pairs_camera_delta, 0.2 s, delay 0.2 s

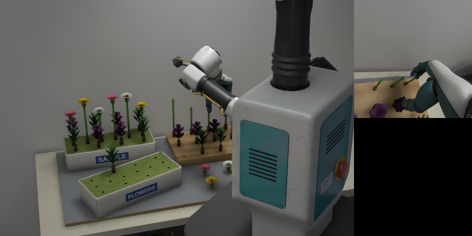R 118 -49 1908, 2 87 50, 39 -47 80, 62, tips 15 9 124, 24 85 125, 6 86 125, -10 40 66, -21 39 60. Base. Camera 989, -2 -89 -46

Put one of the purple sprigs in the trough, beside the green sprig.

position x=+4 y=+30 z=-24 rotation rx=-2.3 ry=+2.9 rz=+1.6 grip=+1 thumb thumb_x=+0 thumb_y=+0 thumb_z=+0 index index_x=+0 index_y=+0 index_z=+0 middle middle_x=+0 middle_y=+0 middle_z=+0 ring ring_x=+0 ring_y=+0 ring_z=+0 little little_x=+0 little_y=+0 little_z=+0 | base forward=+0 left=+0 turn_left=+0.0
